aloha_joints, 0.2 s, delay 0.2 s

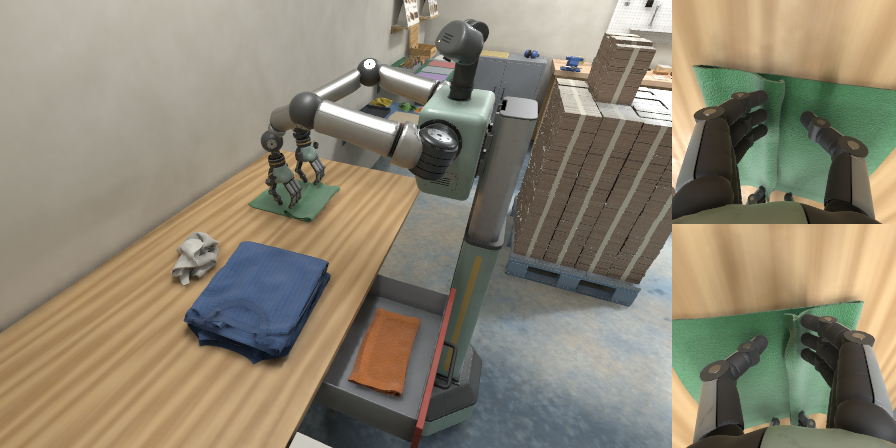R joints 105 6 -130 68 -65 38 -30, 585 -94 900, -20 -1 -98, -98 -3 20, 38, tips 0 -29 145, 23 27 146, 0 27 146, -23 27 146. L joints 105 9 -127 69 -68 35 -30, 584 111 899, -20 0 -98, 98 2 -20, 38, tips 0 29 145, 23 -27 146, 0 -27 146, -23 -27 147. Torso joints 725. Base. Camera -59 1190 1635, 32 -77 -55, -92 -40 3
[1.824, 0.157, -2.224, 1.212, -1.181, 0.618, -0.525, 0.30, 0.000, 0.029, 0.145, 0.023, -0.027, 0.146, 0.000, -0.027, 0.146, -0.023, -0.027, 0.147, 1.838, 0.099, -2.265, 1.194, -1.142, 0.659, -0.525, 0.30, 0.000, -0.029, 0.145, 0.023, 0.027, 0.146, 0.000, 0.027, 0.146, -0.023, 0.027, 0.146, 0.725, 0.000, 0.000, 0.000]

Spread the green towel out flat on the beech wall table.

[1.873, 0.281, -2.176, 1.504, -1.084, 0.342, -0.343, 0.30, 0.000, 0.028, 0.145, 0.023, -0.026, 0.146, 0.000, -0.027, 0.146, -0.023, -0.026, 0.146, 1.877, 0.237, -2.183, 1.483, -1.072, 0.361, -0.360, 0.30, 0.000, -0.029, 0.145, 0.023, 0.026, 0.146, 0.000, 0.026, 0.146, -0.023, 0.026, 0.146, 0.726, 0.000, 0.000, 0.000]
